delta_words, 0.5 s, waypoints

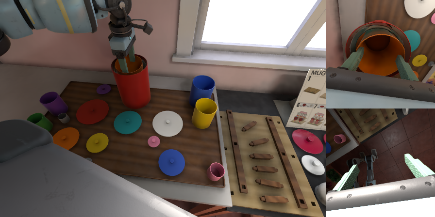R 355 226 -19, 0 100 0, 92 0 -40, 110. L -131 344 482, 0 100 0, -16 0 -99, 77. Base. Head 24 52. Camera 543, 0 79 62, 100 0 0

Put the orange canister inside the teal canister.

R right 0 L right 1 down 43 tipaway 0 open 4 B500500500 E500500
